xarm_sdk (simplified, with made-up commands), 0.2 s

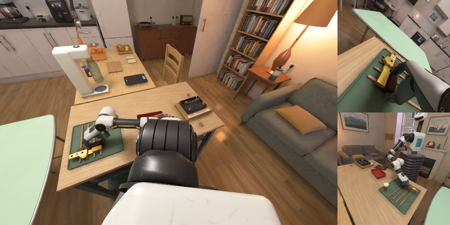R 446 -355 789, 7 4 -100, 87 49 8, 53, tips 15 13 125, 23 81 126, 6 81 125, -10 40 66, -21 39 60. Base. Head -85 48. Camera 20 -84 1430, 3 -67 -75, -99 -10 5
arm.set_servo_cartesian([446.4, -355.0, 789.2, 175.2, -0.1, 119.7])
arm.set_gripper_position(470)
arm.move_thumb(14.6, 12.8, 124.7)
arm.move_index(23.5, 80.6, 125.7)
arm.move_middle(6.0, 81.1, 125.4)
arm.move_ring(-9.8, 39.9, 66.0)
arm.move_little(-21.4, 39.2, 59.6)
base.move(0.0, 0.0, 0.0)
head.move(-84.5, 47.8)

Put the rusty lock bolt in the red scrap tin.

arm.set_servo_cartesian([446.3, -355.1, 789.3, 175.2, -0.1, 119.7])
arm.set_gripper_position(290)
arm.move_thumb(15.1, 21.9, 123.8)
arm.move_index(23.6, 74.9, 125.2)
arm.move_middle(6.0, 75.7, 125.0)
arm.move_ring(-9.8, 39.9, 66.1)
arm.move_little(-21.0, 39.3, 59.0)
base.move(0.0, 0.1, 0.0)
head.move(-84.4, 47.8)
